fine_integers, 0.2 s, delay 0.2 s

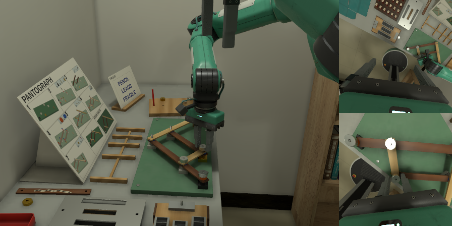R 424 -184 849, 0 0 -100, 59 -81 0, 31. L 493 74 1237, 0 0 -100, 0 -100 0, 110. Base. Camera 723 698 1361, -20 -90 -40, -98 21 0
42437,-18428,84947,29839,9702,28,3063,49305,7355,123704,-31396,-2,37,11000,0,0,0

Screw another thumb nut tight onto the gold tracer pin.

42454,-18438,84953,30882,5593,-2,1663,49315,7381,123699,-31400,-2,38,11000,7,1,3
